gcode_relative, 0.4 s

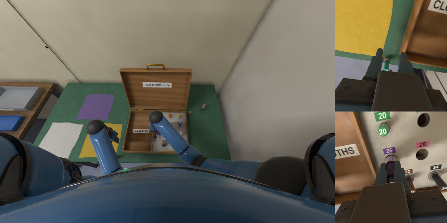R 387 59 77, 0 0 -100, -1 -100 0, 15. L 315 336 117, 0 -1 -100, -1 -100 1, 35. Base. Head 0 60. Camera 97 0 874, 50 0 -87, 0 -100 0

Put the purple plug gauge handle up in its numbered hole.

T1 G91 G1 X0.2 Y0.3 Z-9.4 A0.0 B0.0 C0.0 S0.0
